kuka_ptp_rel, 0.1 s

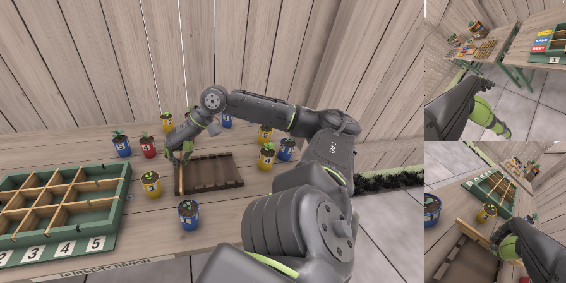R joints 128 101 -120 118 102 -65 -25, 363 -382 882, 0 0 -100, 76 66 1, 1, tips 15 41 124, 21 56 125, 4 56 125, -10 40 66, -22 39 60. L joints 117 72 -88 114 82 -86 46, 451 328 1038, 1 -1 -100, -100 -9 -1, 96, tips 15 12 123, 21 -106 124, 4 -106 125, -13 -107 122, -28 -104 102. Torso joints 305. Base. Head -59 38. Camera 65 -74 1287, 41 -68 -61, -85 -52 0

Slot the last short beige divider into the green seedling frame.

R: PTP_REL {A1 0.57, A2 -0.71, A3 2.01, A4 -0.27, A5 1.01, A6 -2.02, A7 0.98}
R: GRIP(0.0)
